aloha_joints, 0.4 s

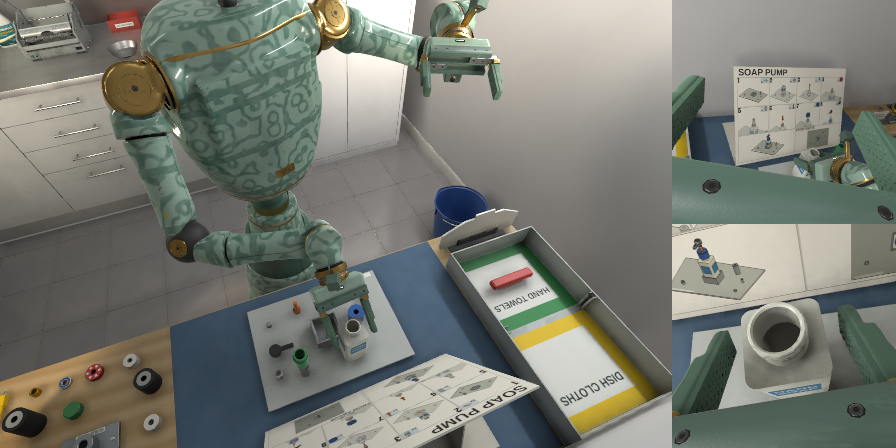R joints 36 16 -52 89 15 -91 -85, 578 -139 951, 75 -22 -62, -27 -96 0, 76. L joints 42 57 -14 127 -117 54 -6, 486 195 1335, 70 -70 -15, -70 -71 4, 110. Torso joints 433. Base. Camera 796 -340 1670, -51 39 -77, 64 77 -3
[0.728, 0.998, -0.247, 2.217, -2.040, 0.944, -0.112, 1.00, 0.633, 0.273, -0.914, 1.549, 0.263, -1.594, -1.482, 0.69, 0.433, 0.000, 0.000, 0.000]

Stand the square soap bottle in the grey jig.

[0.728, 0.998, -0.247, 2.217, -2.039, 0.944, -0.112, 1.00, 0.633, 0.272, -0.913, 1.550, 0.264, -1.596, -1.482, 0.41, 0.433, 0.000, 0.000, 0.000]
